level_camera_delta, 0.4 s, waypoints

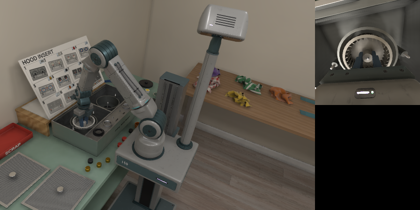R -288 940 1098, 0 100 0, 49 0 87, 25. Base. Camera 1834, 9 56 83, 99 -16 0

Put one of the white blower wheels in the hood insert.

R501510500500500500475 B500500500
